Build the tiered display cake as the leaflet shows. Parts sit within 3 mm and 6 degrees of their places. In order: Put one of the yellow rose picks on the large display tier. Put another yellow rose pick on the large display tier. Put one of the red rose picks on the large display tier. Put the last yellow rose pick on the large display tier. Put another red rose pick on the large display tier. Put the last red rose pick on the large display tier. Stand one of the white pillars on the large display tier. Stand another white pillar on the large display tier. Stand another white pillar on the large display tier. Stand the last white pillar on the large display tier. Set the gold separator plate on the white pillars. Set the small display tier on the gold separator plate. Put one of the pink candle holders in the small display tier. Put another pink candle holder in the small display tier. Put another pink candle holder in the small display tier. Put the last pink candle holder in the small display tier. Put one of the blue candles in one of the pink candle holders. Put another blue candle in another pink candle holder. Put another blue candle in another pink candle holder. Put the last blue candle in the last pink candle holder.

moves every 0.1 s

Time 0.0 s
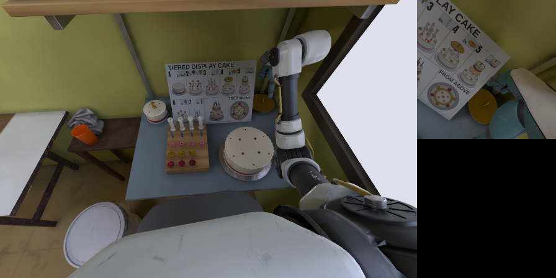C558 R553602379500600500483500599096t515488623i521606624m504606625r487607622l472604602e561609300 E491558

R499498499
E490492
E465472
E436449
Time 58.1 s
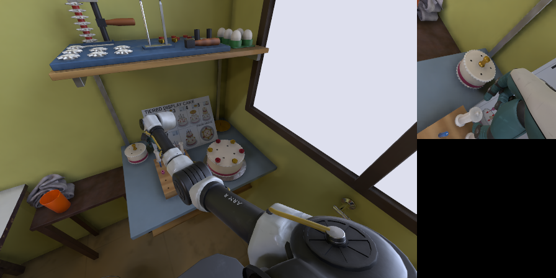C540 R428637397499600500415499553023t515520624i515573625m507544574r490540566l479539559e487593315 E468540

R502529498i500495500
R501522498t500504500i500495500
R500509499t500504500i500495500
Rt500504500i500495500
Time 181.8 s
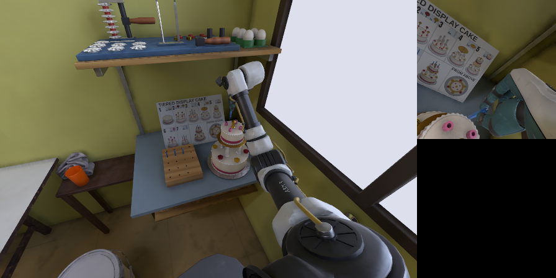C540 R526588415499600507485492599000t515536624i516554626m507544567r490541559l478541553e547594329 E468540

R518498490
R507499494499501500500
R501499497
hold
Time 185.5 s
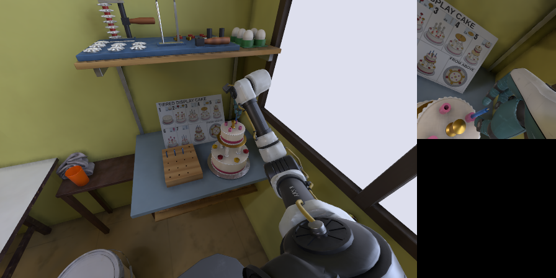C540 R531595413498600505487494599010t515528624i515565626m506543574r491540566l479539560e555597326 E468540

hold
hold
hold
hold
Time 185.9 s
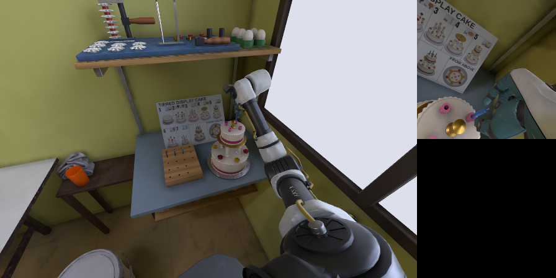C540 R531595413498600505487494599010t515528624i515565626m506543574r491540566l479539560e555597326 E468540

hold
R499494499
R496490499
R486493498
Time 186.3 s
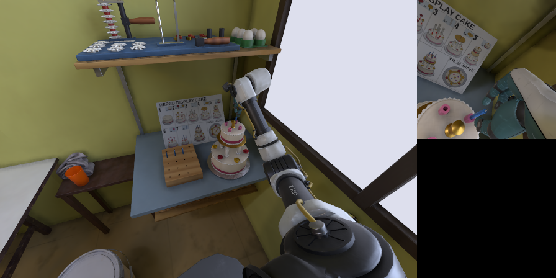C540 R531593413498600505487494599010t515528624i515565626m506543574r491540566l479539560e554596327 E468540

R473499498500499500500
R458507499501497499500
R448514499501496499500
R443524499500495499500
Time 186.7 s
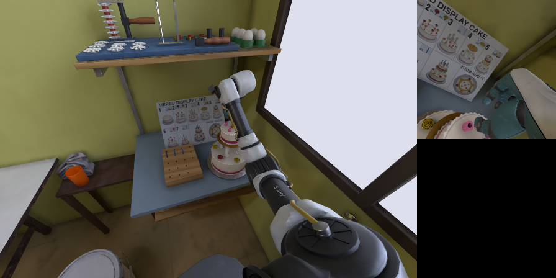C540 R515596413498600506484494598010t515528624i515565626m506543574r491540566l479539560e537600327 E468540

R443532498500494500500
R447538497501492500500
R451542496501491500500
R453544496501491500500
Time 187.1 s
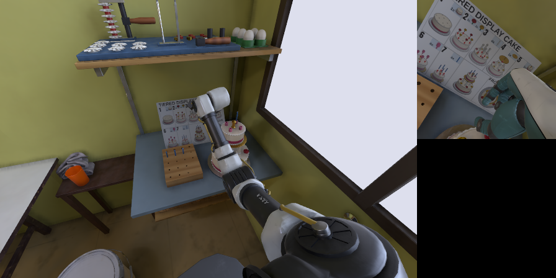C540 R493612413498600506473494596010t515528624i515565626m506543574r491540566l479539560e521607321 E468540

R452546496501491500500
R452546496501491500500
R454544495501491500500
R458542495501492500500
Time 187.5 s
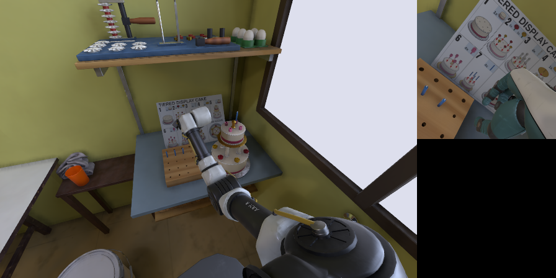C540 R475630412498600506462494592010t515528624i515565626m506543574r491540566l479539560e509610315 E468540

R463538496501494500500
R473529497501496500500
R484518498501497501500
R494508498
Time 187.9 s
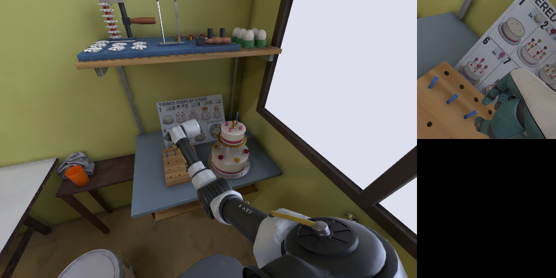C540 R461646411497600506454493589010t515528624i515565626m506543574r491540566l479539560e503609313 E468540

hold
R500498499500500500500
hold
hold
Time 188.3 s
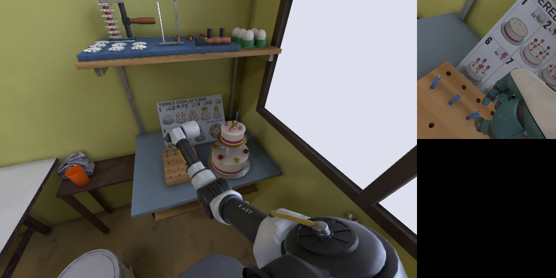C540 R461646411496600506454493588010t515528624i515565626m506543574r491540566l479539560e503609313 E468540

R500507498t500505500i500494500
R500515498
R501515498t500505500i501494500
R500507499t500504500i501494500
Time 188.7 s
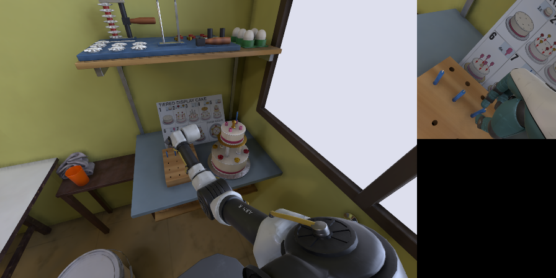C540 R461652411497600506454493588003t515533624i516559626m506543574r491540566l479539560e503609312 E468540

R500502499t500504500i501494500
Rt500504500i501494500
Rt500505500i501495499
Rt500503499i500495498m500500499r500500499
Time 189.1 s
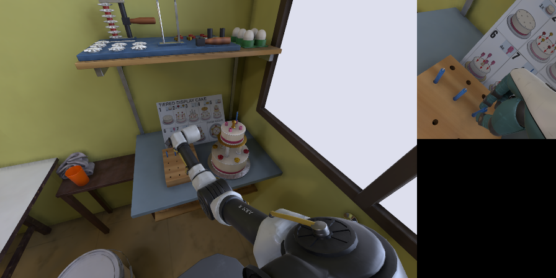C540 R461652411497600506454493588000t515536625i517555626m506543574r491540566l479539560e503609312 E468540

Rt501506498i501493497m500500497r500500497l500500498
Rl501500497
Rt501508498i501493498m501500497r500500497
R500497498m501500497r500500497l501500497
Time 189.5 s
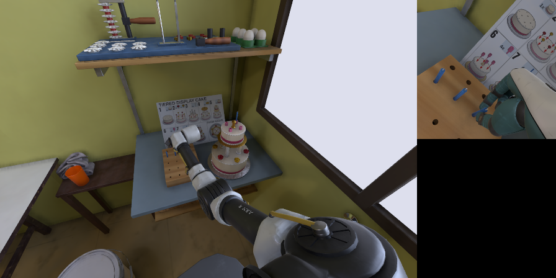C540 R461653411497600506454493588000t515536625i517554626m506543571r491540563l479539557e503609312 E468540

R500491498
R500483498i501492498m500500497r499501498
R500473499500501500500m500500497l500501499
R503466499
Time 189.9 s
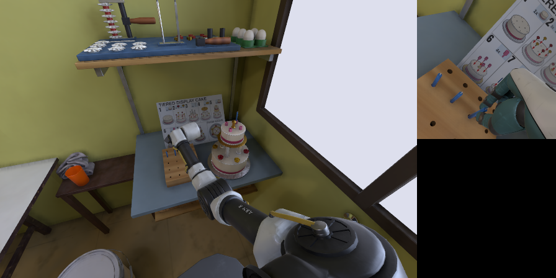C540 R461647410497600506454493589000t515537625i516554626m507544568r490540561l479539555e503609312 E468540

R510459497500501499500m500501499r500501499l500501499
R518456495500502499500
R525456494500503500500
R529459494500503500500
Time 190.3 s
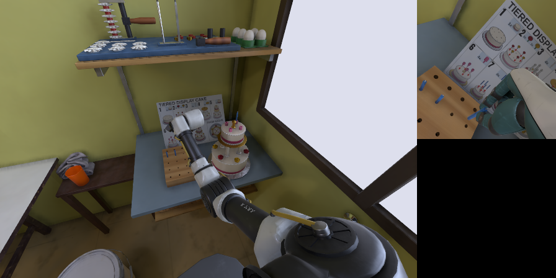C540 R468630409497600507457493590000t515537625i516554626m507544567r490541560l479540554e506609314 E468540

R532462494499504500500
R533463493499505500500
R535463493500505500500
R536465492500505500500
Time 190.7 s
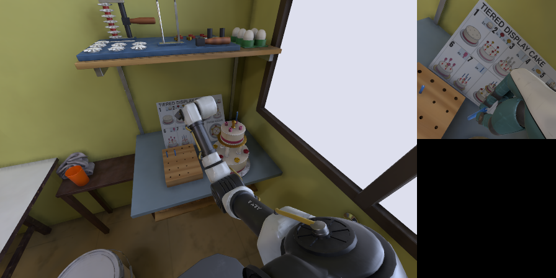C540 R482614407497600507463493593000t515537625i516554626m507544567r490541560l479540554e515609317 E468540

R537466492499505500500
R537466492499505500500
R536465493500505499500
R536465493500506499500
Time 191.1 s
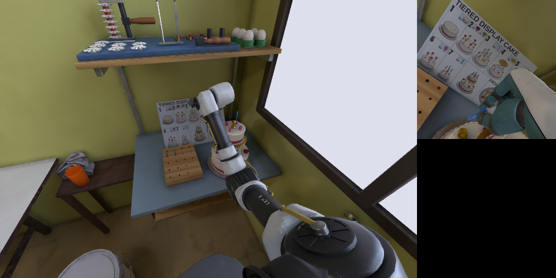C540 R498601405498600507470493595000t515537625i516554626m507544567r490541560l479540554e526607322 E468540

R536465493500507500500
R537465493500507500500
R537467493500508500500
R539471493500510500500
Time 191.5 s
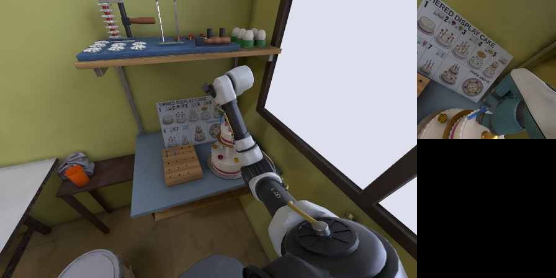C540 R514587402499600507480493598000t515537625i516554626m507544567r490541560l479540554e539600327 E468540

R539481493500512500500
R538492494499512500500
R534503495499511500500
R528509496500510500500
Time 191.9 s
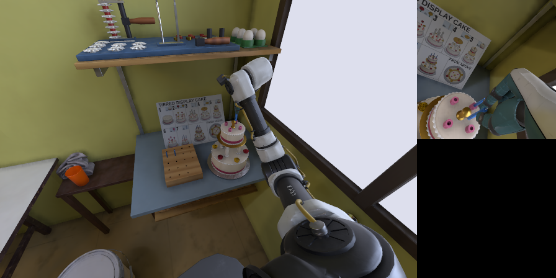C540 R529583400500600506497494600000t515537625i516554626m507544567r490541560l479540554e555597326 E468540

R519512497500507499500
R510510498500504500500
R503505498
hold
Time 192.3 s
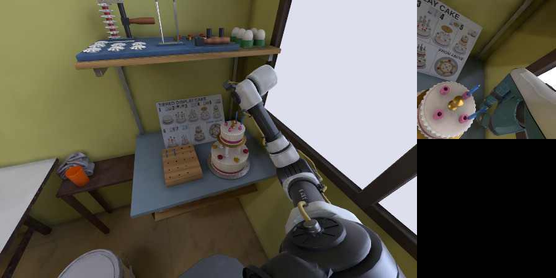C540 R535588400500600506504494600000t515537625i516554626m507544567r490541560l479540554e564596322 E468540

hold
hold
hold
R499500500501500500500
R499502500502500500500
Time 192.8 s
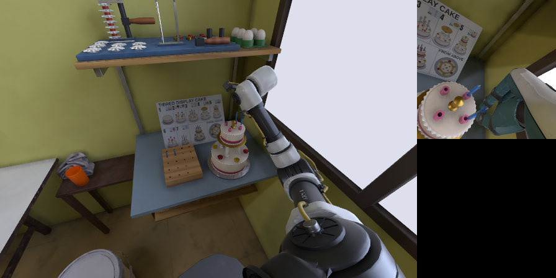C540 R535588400500600507504493600000t515537625i516554626m507544567r490541560l479540554e565597322 E468540

R499503499502500501500
R499504499502500501500
R499504499502500501500
R499504499
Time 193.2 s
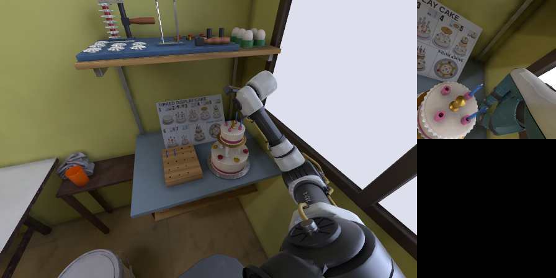C540 R535591400499599510504490599000t515537625i516554626m507544567r490541560l479540554e568597320 E468540

R499504499
R499504499
R499504499
R499504499
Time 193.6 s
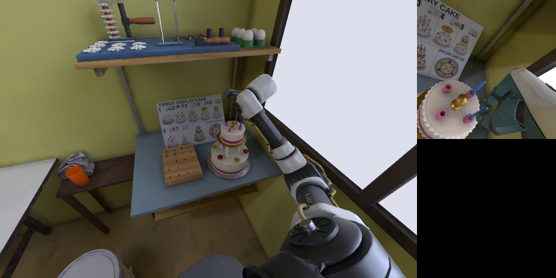C540 R535593400499599510504490599000t515537625i516554626m507544567r490541560l479540554e570598319 E468540

R499503499
R499501499
R499500499
hold
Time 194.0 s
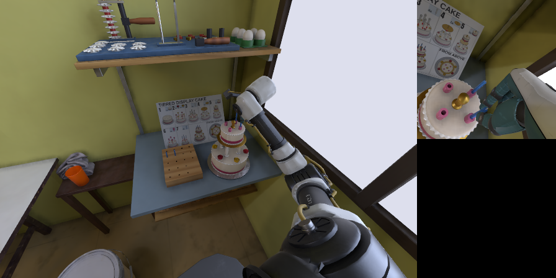C540 R535594400499599510504490599000t515537625i516554626m507544567r490541560l479540554e570598318 E468540

hold
Rt500506498i501493498r500501499
Rt500502499i501497499
Rt500499500i500501500r500499500
Rt500498500i499503500r500499501
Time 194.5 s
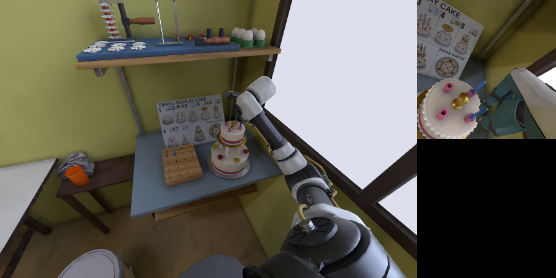C540 R535594400498599510504490599000t515535625i517553626m507544567r490541559l479540554e570598318 E468540

Rt500497500i498509501
Rt500491499i498513499m500499503r500500502l500500502
Rt500491499i498515498m500499505r500500504
Rt500497499i499509498m500500505r500500504
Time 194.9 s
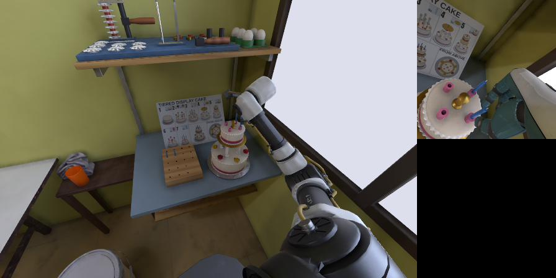C540 R535595400498600510504490599011t515527624i515562626m507544569r490541562l478540555e570598318 E468540

Rt500501500i500503500m500499503r500500504l500500502
Rm499500502
Rt500502500i500498500m499500502l500500502
Rt500501500
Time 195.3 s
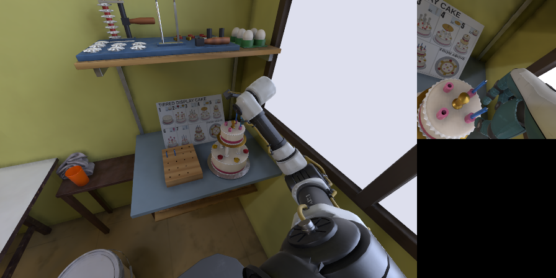C540 R535595400499599510504490599011t515528624i515566626m506543573r490541565l478540558e570598318 E468540

hold
Rm500500501l500499501
hold
hold
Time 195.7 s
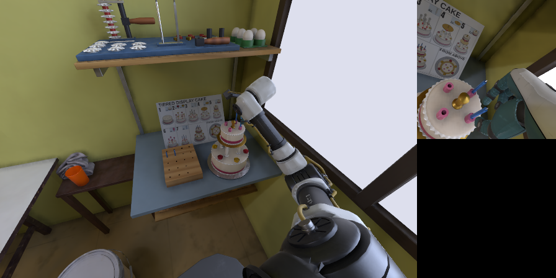C540 R535595400498599510504490599011t515528624i515566625m506543574r490541566l479539560e570598318 E468540

Rl501500501
hold
hold
R498498499
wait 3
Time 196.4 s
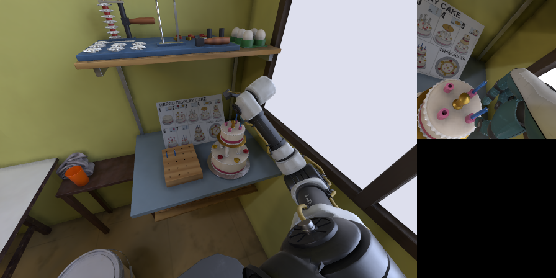C540 R535595400499599510504490599011t515528624i515566625m506543574r490541566l479540560e570598318 E468540

R498492499
R495487500500499500500
R484490502500496500500
R471498504500494500500
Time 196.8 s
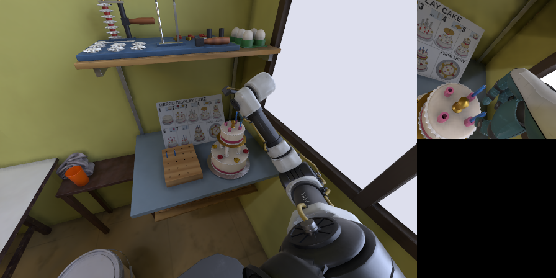C540 R532592401498599510502490599011t515528624i515566625m506543574r490541566l479540560e564599321 E468540

R456508507499491499500
R446515508499489499500
R441521508500489499500
R442525507500490500500
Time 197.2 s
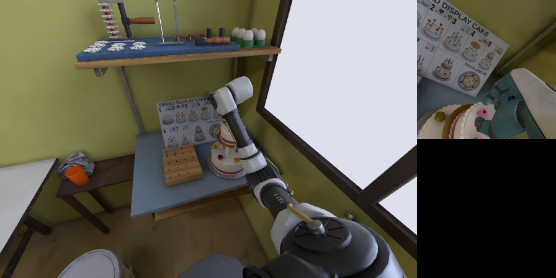C540 R512598404498600508488491599011t515528624i515566625m506543574r490541566l479540560e538606322 E468540

R444530504500491500500
R447534503500493499500
R449537501500494499500
R449538501500494500500
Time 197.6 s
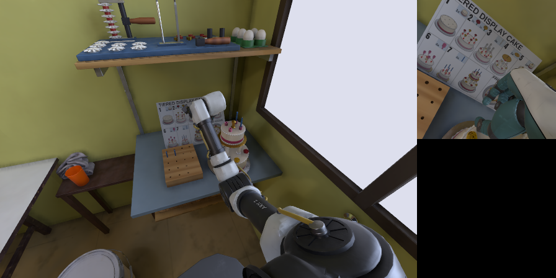C540 R492610406498600507478493597011t515528624i515566625m506543574r490541566l479540560e518610317 E468540

R449540500500493500500
R449540500501493500500
R450539500501492500500
R451538499500491500500
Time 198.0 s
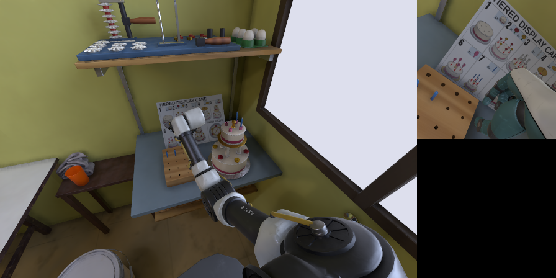C540 R468630407497600507466493594011t515528624i515566625m506543574r490541566l479540560e505611312 E468540

R455536499500491500500
R461531499501492500500
R472523500501494500500
R483516500500496501500
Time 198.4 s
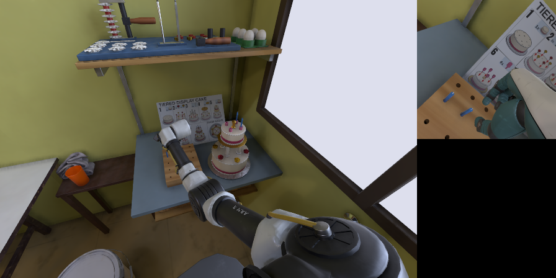C540 R452644407498600506455494589011t515528624i515566625m506543574r490541566l479540560e497607311 E468540

R493507499
hold
R501498499
hold
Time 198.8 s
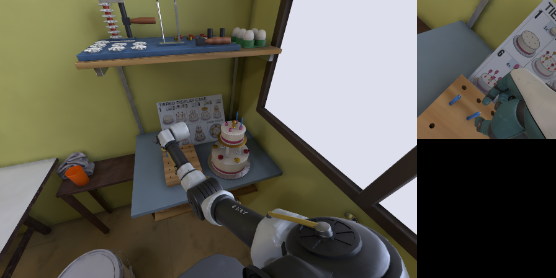C540 R450646407496600506454493588011t515528624i515566625m506543574r490541566l479540560e496606311 E468540

R500500499t500504500i500495500
R501507499501500499500
R501515499t500504500i500495500
R501515498t500504500i501495500
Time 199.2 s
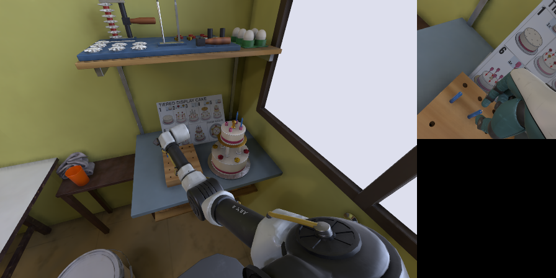C540 R450650407497600506454493588005t515532624i515561625m506543574r490541566l479540560e496607311 E468540

R500508498t500504500i501495500
R500502498t500504500i501495500
Rt500504500i500495500
Rt500504500i500495500
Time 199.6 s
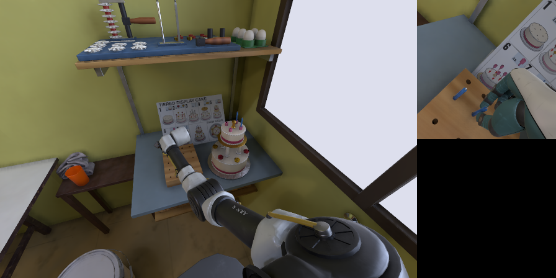C540 R450653407497600506454493588000t515536624i516556626m506543574r490541566l479540560e496607310 E468540

R500498499t500502499i500497499
Rt501505498i501494497m500500497r500500498l500500498
Rr500500497
Rt501508498i501493498m500500497l500500497
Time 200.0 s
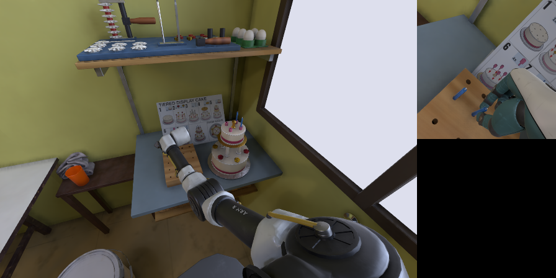C540 R450653407497600506454493588000t515537624i516554625m506543572r490541564l479540558e496607311 E468540

R500496498m500500497r500500497
R500490498t501505499i501495499m500500497r500500497l500500498
R500483498i501494498l500501498
R501481499r499501499
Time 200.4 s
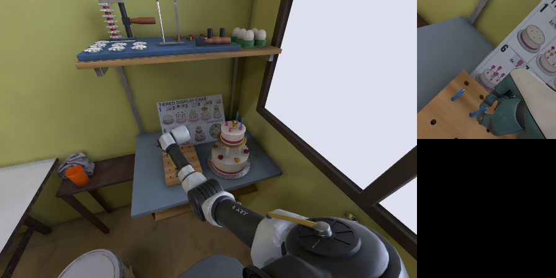C540 R450650407497600506454493588000t515537624i516554626m506543569r491541561l479540555e496607310 E468540

R503482499500501500500
R511480500
R520476500500502500500
R530470500500503500500
